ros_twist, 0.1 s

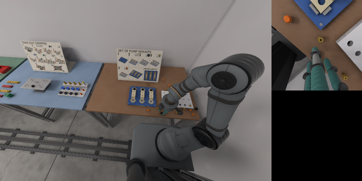R 291 -17 893, 2 0 -100, 100 -1 2, 34. Base. Head 5 56. Camera 10 174 1586, 56 5 -83, 9 -100 0

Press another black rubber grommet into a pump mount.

twist: {linear: {x: 0.000, y: 0.000, z: 0.000}, angular: {x: 0.00, y: 0.00, z: 0.00}}
gripper: {position: 0.034}
cmd_vel: {linear: {x: 0.000, y: 0.000}, angular: {z: 0.00}}
head: {pan: 0.00, tilt: 0.00}
